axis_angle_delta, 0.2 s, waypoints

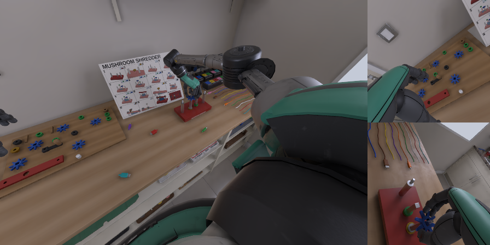R 513 -444 118, 0 1 -100, -75 -66 -1, 32, tips 15 21 124, 24 68 125, 6 70 125, -10 41 62, -22 39 56. L 486 189 279, 0 0 -100, -100 0 0, 96, tips 15 12 123, 21 -106 124, 4 -106 125, -13 -107 122, -28 -104 102. Base. Head -37 46. Camera 79 -49 529, 53 -42 -74, -60 -80 2

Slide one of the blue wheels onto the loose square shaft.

right position: -0.1 0.0 -1.0; rotation: -0.03 -0.11 -0.99 0.9; gripper: 1.8; thumb: 0.0 0.4 -0.1; index: -0.1 0.0 -0.1; middle: 0.0 -0.2 -0.1; ring: 0.0 -0.1 0.0; little: 0.0 0.0 0.1
left position: -0.1 0.0 0.0
base: 0.0 0.0 0.0
head: -0.1 -0.1
